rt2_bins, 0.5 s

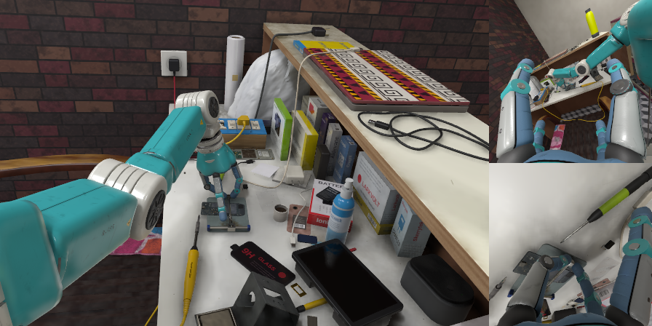R 585 -541 19, -3 -31 -95, -16 -94 31, 6, tips 0 -7 123, 96 0 109, 0 12 124, -94 0 111. L 338 61 326, 8 -99 -7, -95 -10 31, 126, tips 0 73 123, 73 0 123, 0 -73 123, -73 0 123. Camera -131 -443 528, 85 -16 -51, -14 -99 7

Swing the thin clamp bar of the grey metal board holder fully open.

0 128 128 128 128 128 128 255 128 147 111 124 128 131 128 97 99 135 128 134 128 128 128 128 128 128 0 128 128 128 128 128 128 128 128 128 128 128 128
